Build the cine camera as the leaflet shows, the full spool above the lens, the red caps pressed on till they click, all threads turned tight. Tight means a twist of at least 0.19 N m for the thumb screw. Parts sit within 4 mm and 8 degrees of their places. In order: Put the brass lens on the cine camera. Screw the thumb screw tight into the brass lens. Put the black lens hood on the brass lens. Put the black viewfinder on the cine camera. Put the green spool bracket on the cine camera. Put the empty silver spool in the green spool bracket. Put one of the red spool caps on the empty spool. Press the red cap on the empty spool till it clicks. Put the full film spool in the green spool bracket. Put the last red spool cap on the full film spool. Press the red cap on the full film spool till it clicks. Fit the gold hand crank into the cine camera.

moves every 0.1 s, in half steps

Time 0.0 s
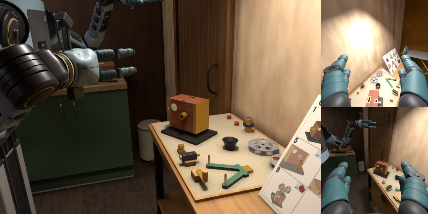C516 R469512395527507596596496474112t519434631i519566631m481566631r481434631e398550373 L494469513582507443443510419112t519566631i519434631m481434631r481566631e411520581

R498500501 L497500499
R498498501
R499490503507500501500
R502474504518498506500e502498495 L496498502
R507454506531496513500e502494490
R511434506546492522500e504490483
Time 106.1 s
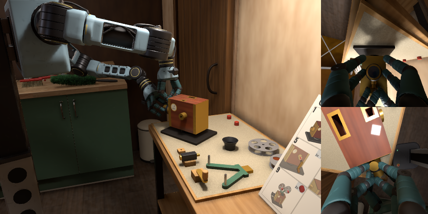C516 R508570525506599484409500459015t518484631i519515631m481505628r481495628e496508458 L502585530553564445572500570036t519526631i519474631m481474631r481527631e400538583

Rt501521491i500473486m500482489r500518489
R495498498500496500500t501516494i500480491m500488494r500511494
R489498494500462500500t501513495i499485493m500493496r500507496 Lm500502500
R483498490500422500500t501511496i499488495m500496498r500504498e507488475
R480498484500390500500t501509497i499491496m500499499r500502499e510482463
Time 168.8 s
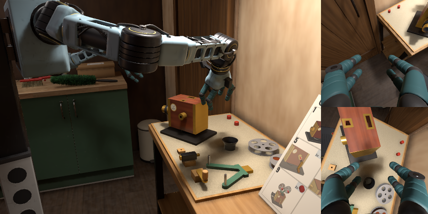C516 R549562482502588548587475543064t519460631i519540631m481540631r481461631e487507408 L473557593566575498481514403058t519537631i519463631m481463631r481537631e363538593

R528542464536582519500e472502460 L468480542470438502500
R528542464536582519500e473498462 L478486529479458502500
R528542464536582518500 L485492517487476501500
R526542465536580518500
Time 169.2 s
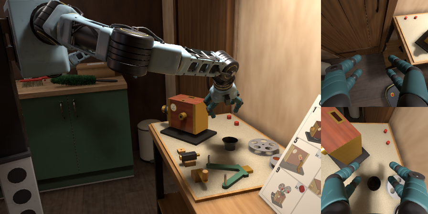C516 R554569477517578560598481496064t519460631i519540631m481540631r481461631e483507402 L469554599565576506509500400058t519537631i519463631m481463631r481537631e362540592

R525544466536580518500 L496498502498496501500
R522550469533572516500
R518558475527562512500
R513560484518542507500
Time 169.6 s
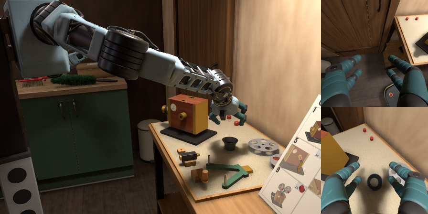C516 R558575472534570563591494458064t519460631i519540631m481540631r481460631e480508399 L469554599564576506510499401058t519537631i519463631m481463631r481537631e362540592

R507556491510524504500
R502540495505512502500
hold
hold
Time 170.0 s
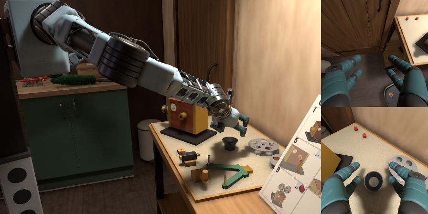C516 R560584470541567562583500445064t519460631i519540631m481540631r481460631e479512400 L469554599564576506510499401058t519537631i519463631m481463631r481537631e362540592

hold
hold
hold
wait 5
R497496503 L496500502
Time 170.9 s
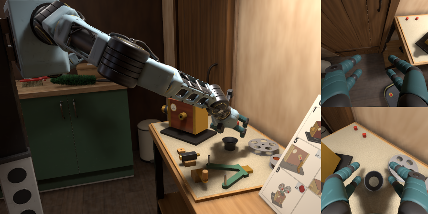C516 R560584470541567562583500445064t519460631i519540631m481540631r481460631e479512400 L469554599564576506510499401058t519537631i519463631m481463631r481537631e362540592

hold
hold
hold
hold
R497504499
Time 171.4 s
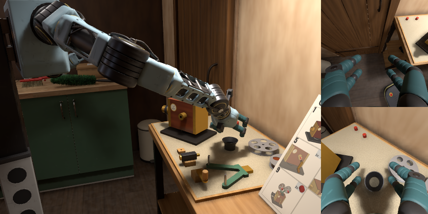C516 R560584471541567562583500445064t519460631i519540631m481540631r481460631e479512400 L469554600564576506510499401058t519537631i519463631m481463631r481537631e362540592

R496512500
R496524500
R496534500
R496540500502498499500
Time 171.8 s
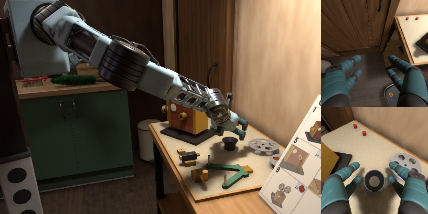C516 R560588471541567562583500445064t519460631i519540631m481540631r481460631e479514401 L469554600564576506510499401058t519537631i519463631m481463631r481537631e362540592

R496540500
R497536499
R497530499
R497522499
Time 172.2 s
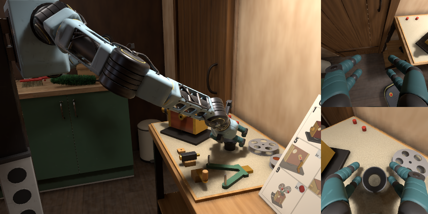C516 R560594471541567563584500446064t519460631i519540631m481540631r481460631e479519404 L469554600564576506510499401058t519537631i519463631m481463631r481537631e362540592

R496514502
hold
R498502501
hold
hold
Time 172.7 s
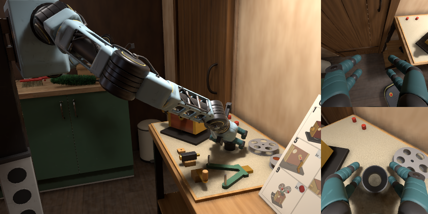C516 R560596471541567563584500445064t519460631i519540631m481540631r481460631e479520405 L469554600564576506510499401058t519537631i519463631m481463631r481537631e362540592

hold
Rm500487500r500513500
Rm500489501r500511501
Rm500486500r500513500
Rm500487499r500513499
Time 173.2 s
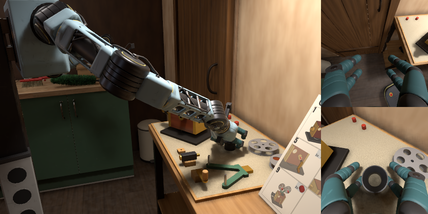C516 R560596471541567563584500445064t519460631i519540631m481528631r481472631e479520405 L469554600564576506510499401058t519537631i519463631m481463631r481537631e362540592

Rm500487499r500513499
Rm500487498r500513498
Rm500485497r500514497
Rr500514497
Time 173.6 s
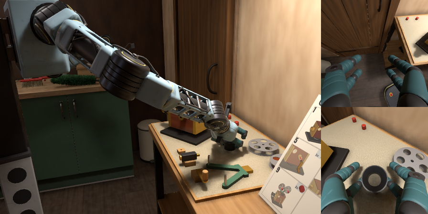C516 R560596471541567563584500445064t519460631i519540631m481526632r481474632e479520405 L469554600564576506510499401058t519537631i519463631m481463631r481537631e362540592

hold
hold
R499490498
R499480498498502501500
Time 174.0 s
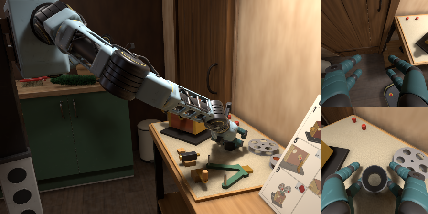C516 R560595471541567562584500445064t519460631i519540631m481526632r481474632e479520405 L469554600564576506510499401058t519537631i519463631m481463631r481537631e362540592

R496456502496500500500
R492432506493496499500
R481404517487490499500
R472384527480484498500
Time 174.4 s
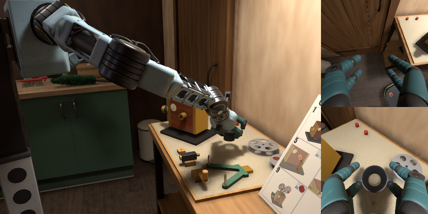C516 R558584472539569560585497448064t519460631i519540631m481526632r481474632e480513401 L469554600564576506510499401058t519537631i519463631m481463631r481537631e362540592

R465370536473480498500
R460364543468478496500
R452368551465476495500
R442380559464474496500e513466505
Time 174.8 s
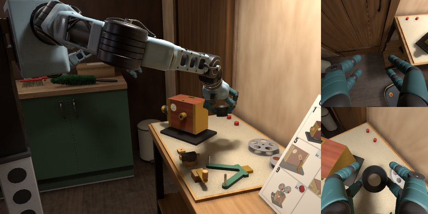C516 R552564479534578552591487460064t519460631i519540631m481526632r481474632e480503398 L469554600564576506510499401058t519537631i519463631m481463631r481537631e362540592

R432402570464474496500
R420426584462474497500
R409456597464474496500
R400476607463474494500
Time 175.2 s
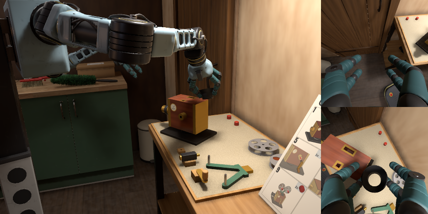C516 R539553492530587540595479476064t519460631i519540631m481526632r481474632e484501402 L469554600564576506510499401058t519537631i519463631m481463631r481537631e362540592

R396488609464476491500
R398494608465480484500e550524598
R402498602466484475500
R404498597468488466500
